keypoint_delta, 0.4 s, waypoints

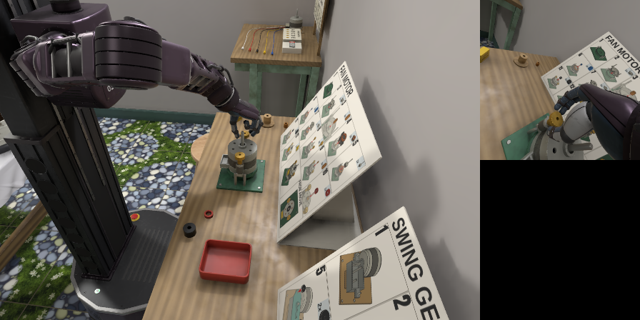R 15 469 694, 0 100 0, 94 0 35, 29, tips 12 18 105, 20 60 105, 5 60 105, -8 34 53, -18 33 47. Base. Camera 578, 0 63 78, 100 0 0

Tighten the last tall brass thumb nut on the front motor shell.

R500501499496500499504500502t501499500i500500500m500500500r500500503l500499502 B500500500
